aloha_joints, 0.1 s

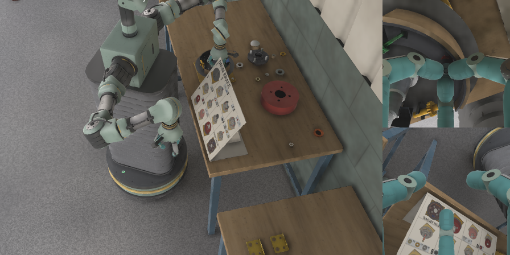R joints 133 75 -109 105 -127 139 28, 377 -452 272, 0 0 -100, -64 77 0, 50, tips 0 -33 147, 29 16 147, -29 17 147. L joints 105 50 -110 126 -115 92 -14, 400 224 98, 1 -1 -100, 50 -86 1, 7, tips 0 11 131, 10 -6 130, -10 -7 130. Torso joints 332. Base. Camera 714 -1237 1518, -19 58 -80, 95 30 0
[1.838, 0.876, -1.926, 2.193, -2.004, 1.603, -0.238, 0.05, 0.000, 0.011, 0.131, 0.010, -0.006, 0.130, -0.010, -0.007, 0.130, 2.318, 1.303, -1.906, 1.839, -2.210, 2.423, 0.495, 0.35, 0.000, -0.033, 0.147, 0.029, 0.016, 0.147, -0.029, 0.017, 0.147, 0.332, 0.000, 0.000, 0.000]

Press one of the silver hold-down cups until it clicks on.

[1.794, 0.873, -1.944, 2.181, -2.032, 1.574, -0.228, 0.01, 0.000, 0.008, 0.130, 0.005, -0.003, 0.128, -0.006, -0.004, 0.128, 2.312, 1.295, -1.905, 1.831, -2.206, 2.418, 0.497, 0.35, 0.000, -0.033, 0.147, 0.028, 0.017, 0.147, -0.028, 0.017, 0.147, 0.331, 0.000, 0.000, 0.000]
